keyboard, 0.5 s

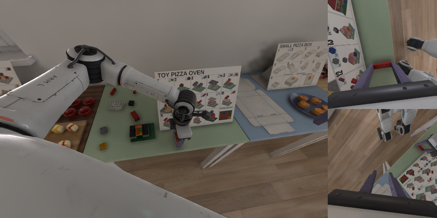R 395 216 129, 0 100 0, -68 0 74, 44. L 67 505 235, 0 100 0, 13 0 -99, 62. Base. Head 20 50. Camera 533, 0 77 64, 100 0 0

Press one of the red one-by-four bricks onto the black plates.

L> a37 r25 w3 e17 x12
